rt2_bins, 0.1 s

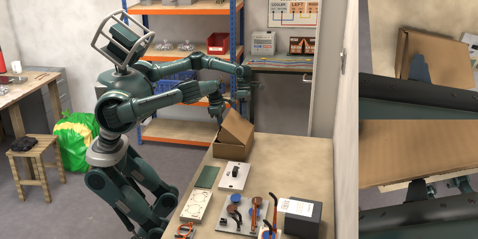R 455 87 89, 17 -3 -99, -21 -98 0, 0. L 563 120 133, 3 -34 -94, -20 -92 33, 0. Base. Camera 542 -1665 940, -15 90 -42, 99 14 -6

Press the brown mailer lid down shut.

0 128 128 128 128 128 128 247 126 129 125 127 128 128 246 128 128 128
